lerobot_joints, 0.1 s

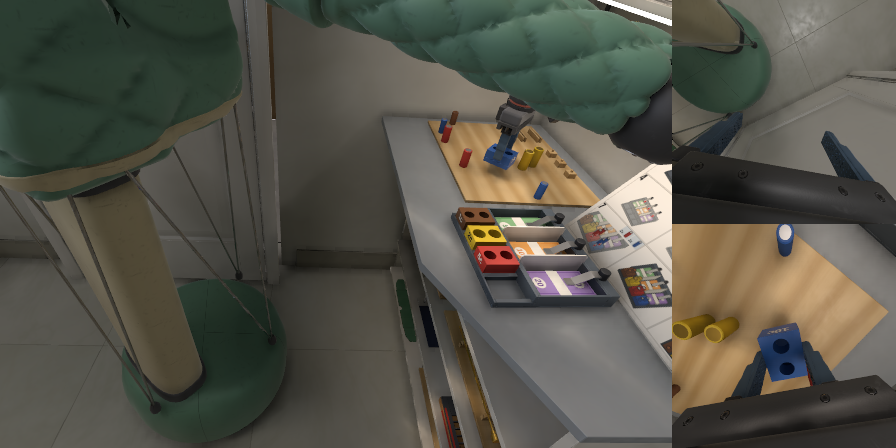R joints 49 73 -66 106 75 -78 125, 660 -535 854, 1 -1 -100, -100 6 -1, 49. L joints -67 -12 23 138 17 -73 -25, 14 352 656, 0 0 -100, 0 100 0, 110. Torso joints 736. Base. Camera -295 -707 1306, 61 44 -65, 63 -77 7
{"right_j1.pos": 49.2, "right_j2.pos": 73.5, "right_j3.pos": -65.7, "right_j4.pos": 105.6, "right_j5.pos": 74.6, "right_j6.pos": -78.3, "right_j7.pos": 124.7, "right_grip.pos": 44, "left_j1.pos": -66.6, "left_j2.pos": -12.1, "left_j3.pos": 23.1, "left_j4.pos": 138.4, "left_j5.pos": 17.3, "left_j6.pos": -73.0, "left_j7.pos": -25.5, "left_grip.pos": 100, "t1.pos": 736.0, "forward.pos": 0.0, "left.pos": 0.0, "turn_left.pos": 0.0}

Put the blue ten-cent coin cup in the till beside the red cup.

{"right_j1.pos": 47.5, "right_j2.pos": 79.4, "right_j3.pos": -66.4, "right_j4.pos": 110.1, "right_j5.pos": 76.5, "right_j6.pos": -75.3, "right_j7.pos": 118.7, "right_grip.pos": 36, "left_j1.pos": -66.5, "left_j2.pos": -12.0, "left_j3.pos": 23.1, "left_j4.pos": 138.4, "left_j5.pos": 17.3, "left_j6.pos": -73.2, "left_j7.pos": -25.4, "left_grip.pos": 100, "t1.pos": 735.7, "forward.pos": 0.1, "left.pos": 0.0, "turn_left.pos": 0.0}
